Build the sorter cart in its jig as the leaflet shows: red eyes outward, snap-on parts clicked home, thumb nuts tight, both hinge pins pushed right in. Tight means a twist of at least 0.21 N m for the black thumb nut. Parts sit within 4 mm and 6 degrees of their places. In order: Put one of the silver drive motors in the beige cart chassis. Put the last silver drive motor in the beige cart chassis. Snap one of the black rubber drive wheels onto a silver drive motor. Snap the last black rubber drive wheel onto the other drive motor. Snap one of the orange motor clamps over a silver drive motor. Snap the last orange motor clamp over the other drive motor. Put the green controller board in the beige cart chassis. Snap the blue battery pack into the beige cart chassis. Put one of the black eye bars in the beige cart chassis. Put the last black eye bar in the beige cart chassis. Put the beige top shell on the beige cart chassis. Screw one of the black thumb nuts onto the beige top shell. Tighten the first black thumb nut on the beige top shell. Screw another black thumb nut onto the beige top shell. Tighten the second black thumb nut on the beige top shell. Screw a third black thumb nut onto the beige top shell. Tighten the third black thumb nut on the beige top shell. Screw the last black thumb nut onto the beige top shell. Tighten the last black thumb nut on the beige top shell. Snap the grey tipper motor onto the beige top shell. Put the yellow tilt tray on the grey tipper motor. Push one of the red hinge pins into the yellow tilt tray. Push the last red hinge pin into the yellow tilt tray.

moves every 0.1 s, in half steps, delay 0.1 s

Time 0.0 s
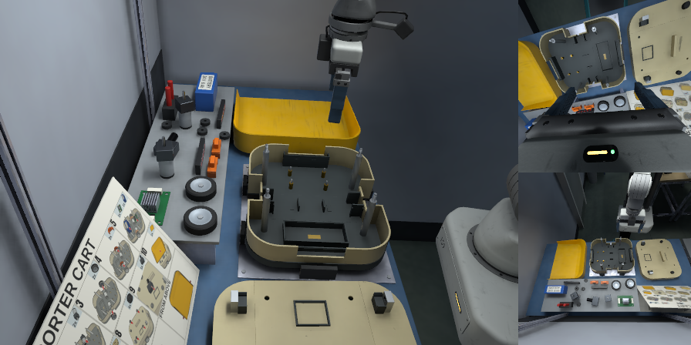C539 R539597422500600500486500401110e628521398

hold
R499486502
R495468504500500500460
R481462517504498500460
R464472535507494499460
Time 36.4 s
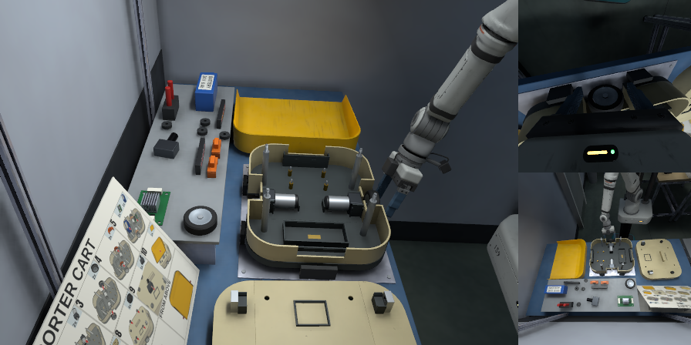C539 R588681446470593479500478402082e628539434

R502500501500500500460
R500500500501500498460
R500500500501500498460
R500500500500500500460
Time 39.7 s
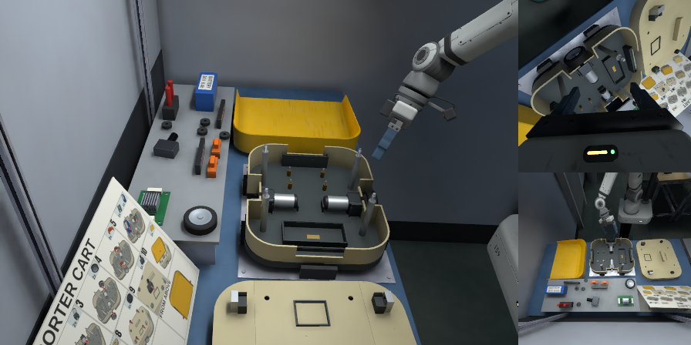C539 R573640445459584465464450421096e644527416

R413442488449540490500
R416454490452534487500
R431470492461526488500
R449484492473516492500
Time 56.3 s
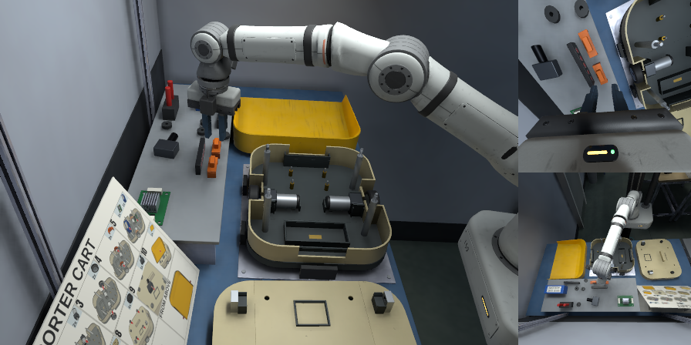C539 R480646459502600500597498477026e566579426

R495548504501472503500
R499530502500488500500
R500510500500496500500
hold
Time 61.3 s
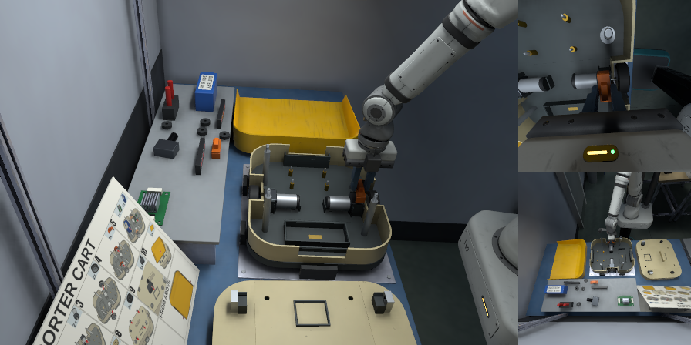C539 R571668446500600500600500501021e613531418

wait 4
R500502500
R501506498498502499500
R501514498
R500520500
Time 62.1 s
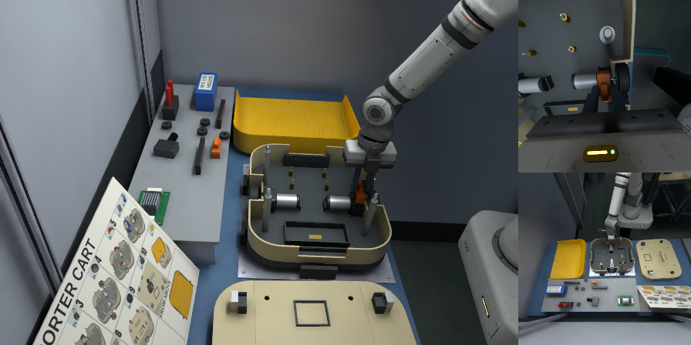C539 R571669446500600499600500500021e613531418

R500522500
R500520500
R500512500
hold
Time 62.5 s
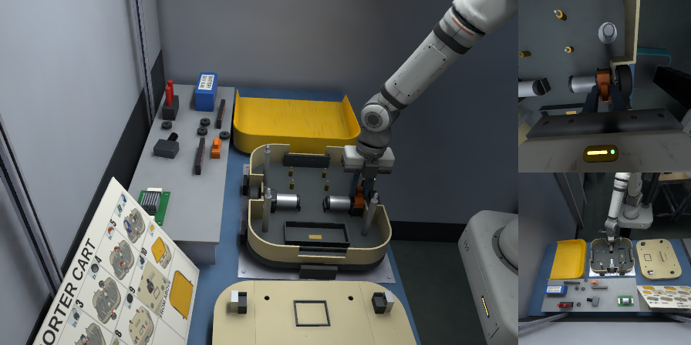C539 R571672446500600499600500500021e610533420

hold
R499504497
R500502496
R504502497
R506502501
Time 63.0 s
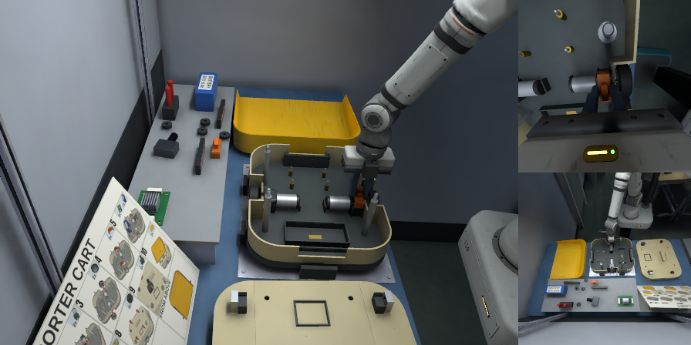C539 R571672446500600499600500500021e610533420

R504504505
R498504508
R494500503
R491500500
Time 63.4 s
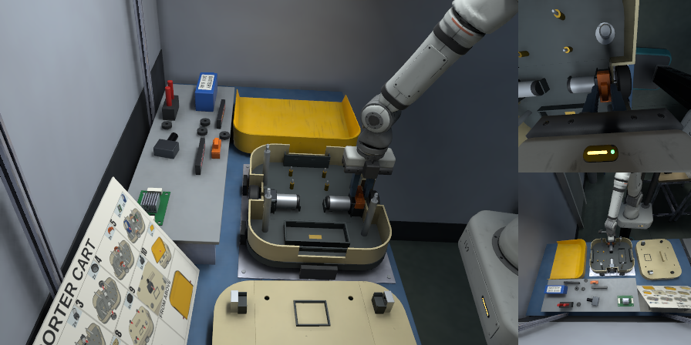C539 R571673446501600498600500500021e610534421

R495500497
R498500495
R499502497501500503500
R499502502
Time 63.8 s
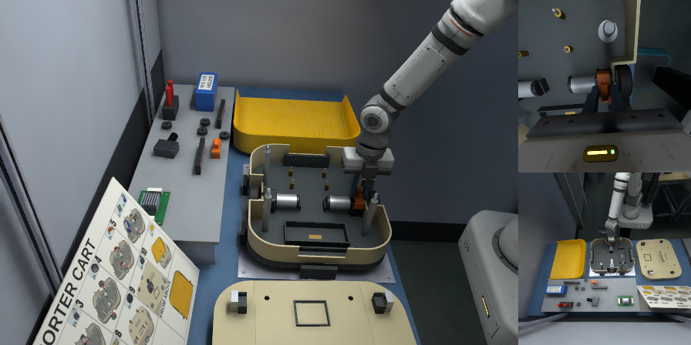C539 R571673446501600499600499500021e609534420

hold
hold
R499500502
hold
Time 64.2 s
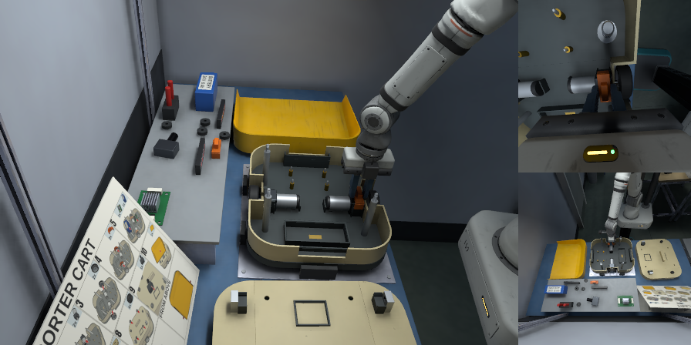C539 R571673446500600499600500500021e609534421

hold
R500508500
R500516500
R499522502
R499522502
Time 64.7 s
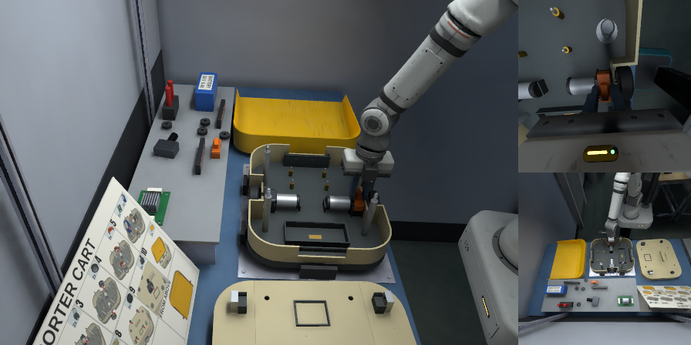C539 R571675446500600499600500500021e608535421

R499524502
hold
hold
hold
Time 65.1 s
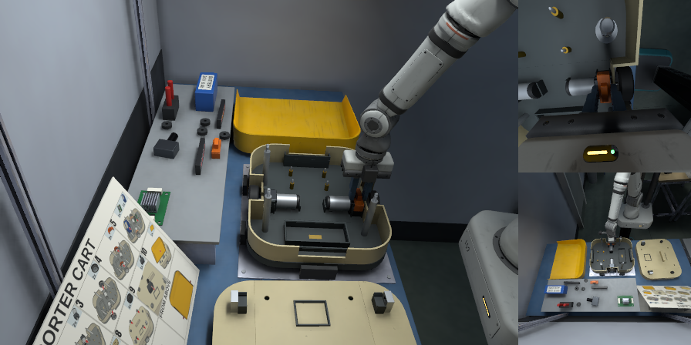C539 R571676446500600500600500500021e608535422

R497512501
R497506501
R497500501
R497494501
hold
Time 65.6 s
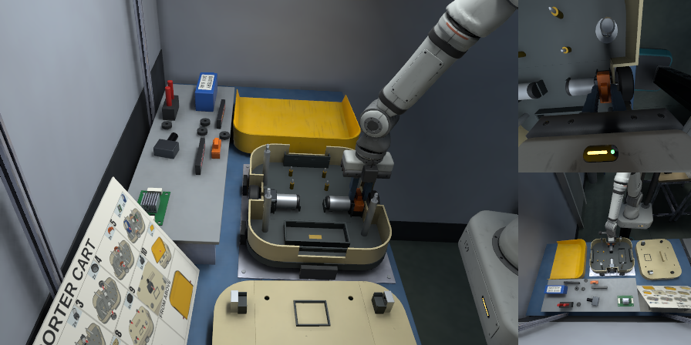C539 R571676446500600500600500500021e608535422

hold
R497494501500500500510
R497494501500500500504
hold
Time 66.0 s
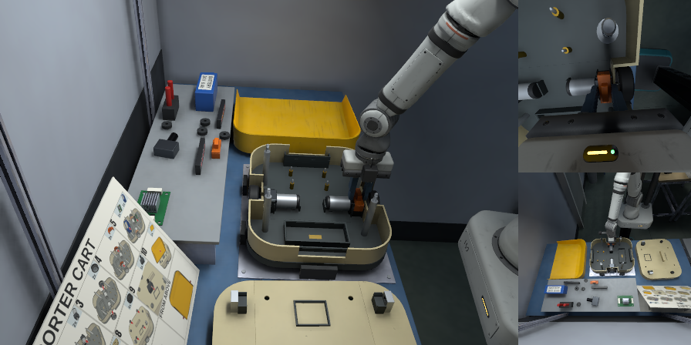C539 R571675446500600500600500500028e608535422

hold
hold
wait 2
R500480500
R498462499
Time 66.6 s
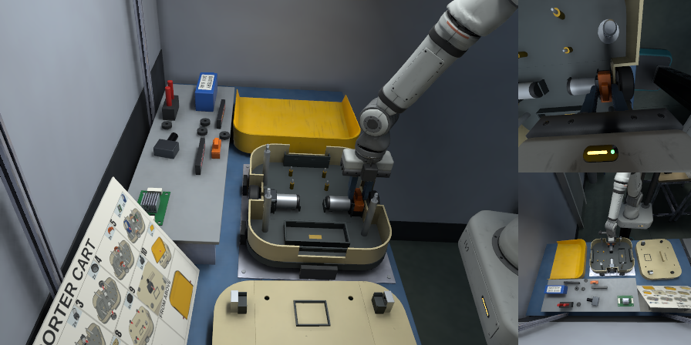C539 R571675446500600500600500500025e608535421

R483452497
R460454494500500500508
R428458490500502500500
R408462485500504500500
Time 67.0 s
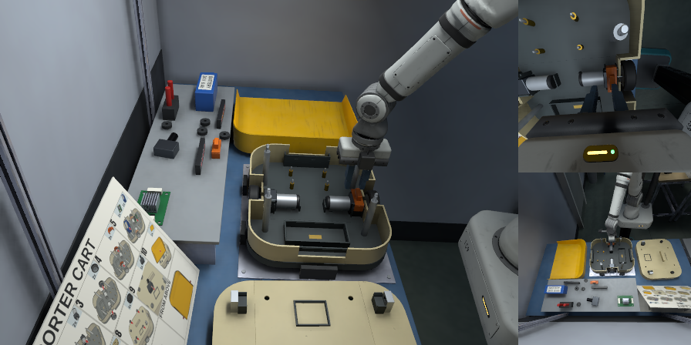C539 R565665445500600500600500500025e612531417

R400468483500506500500
R406474484500506500500
R424480488499506502500
R448486491499504502500
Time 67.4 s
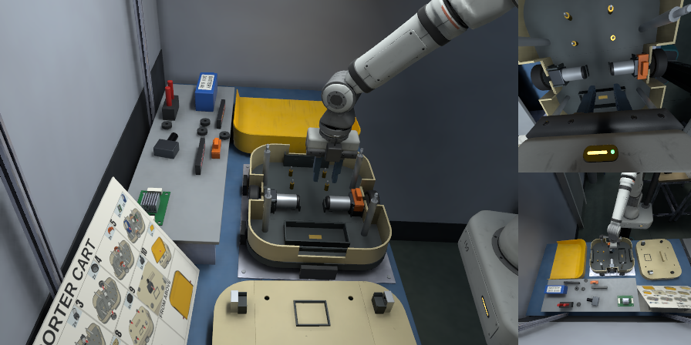C539 R545659442501600500600499496033e606534415

R474494497
R492498498
hold
hold
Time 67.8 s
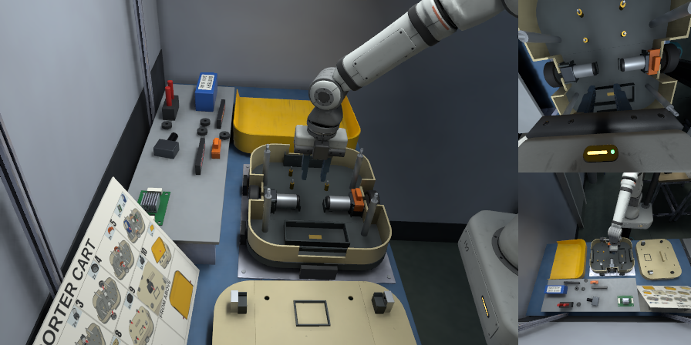C539 R540657441500600500600500495033e603535414

hold
hold
B498500500
B489500500
B477500500
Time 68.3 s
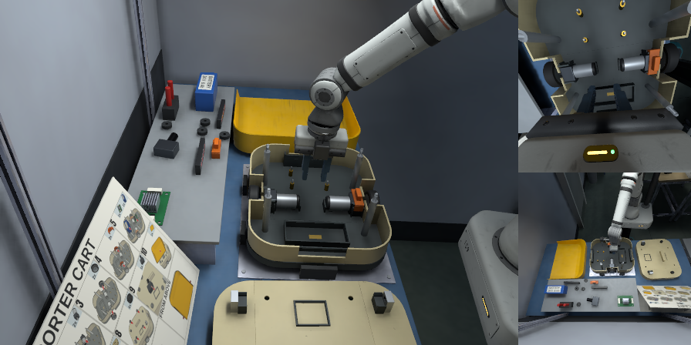C539 R541658441500600500600500495033e603535414

B466500500
B458500500
B451500499
B447500499
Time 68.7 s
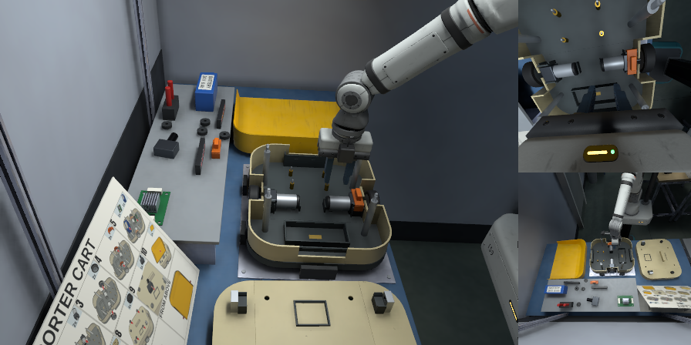C539 R556657439500600500600500495033e616535412

B447500499
B450500499
B457500499
B466500499
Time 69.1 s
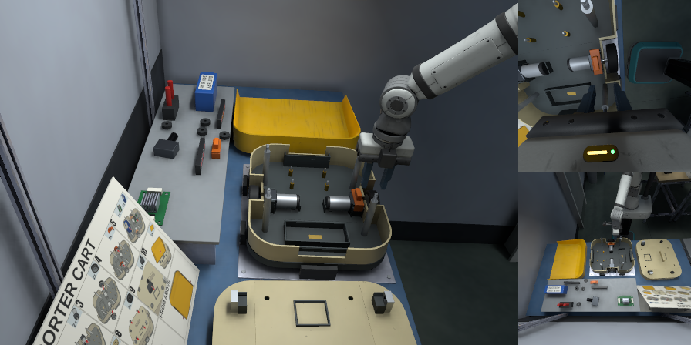C539 R577657436500600500600500495033e637535410

B477500499
hold
B497500494
B499500484
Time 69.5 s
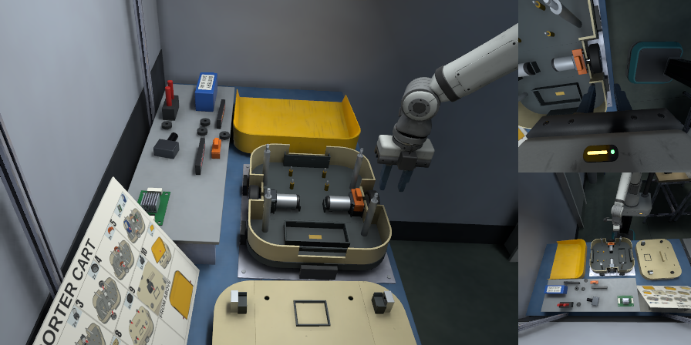C539 R585657435500600500600500495033e647535408

B500500470
R503498502 B501499457
B501499443
R500502504 B500499430
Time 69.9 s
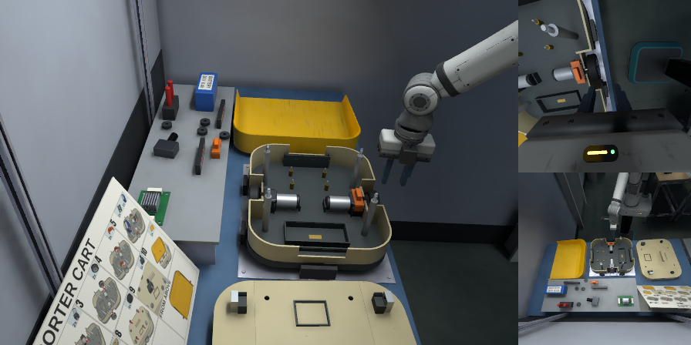C539 R588657442500600500599500489033e649535411

B501498418
B501496409
R498502503 B501496400
B500495391
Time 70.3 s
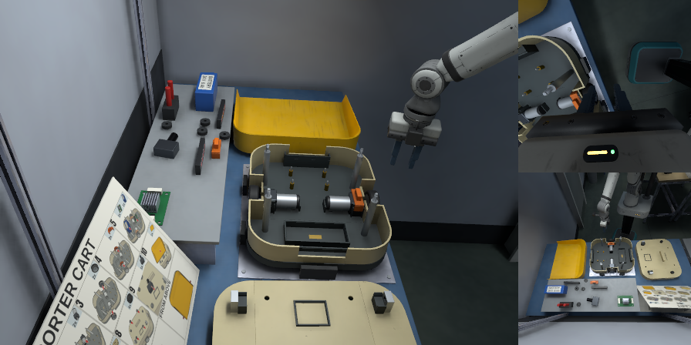C539 R599658462500600499596500473033e653535419

R503498499500502500500 B502493389
R501500503 B502490391
B500490388
B501488389
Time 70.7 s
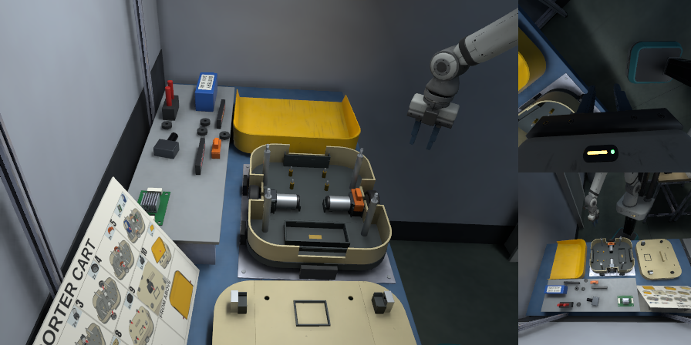C539 R619658485500600499586499449033e661536430

B506482406
B505483417
R497504498 B501487425
R499492486 B502482436
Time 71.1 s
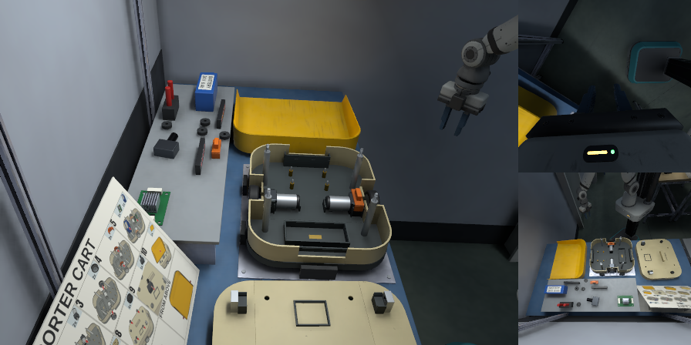C539 R646658503500600499571499429033e673536440

B501479450
R499504506 B500480455
B500479462
B500477479
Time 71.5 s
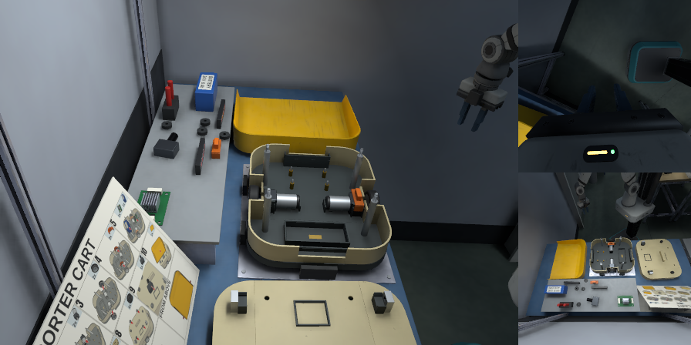C539 R659657509500600500562500422033e680536444

R502504505500498500500 B501477490
B506477493
R499498497 B513476500
B520476511
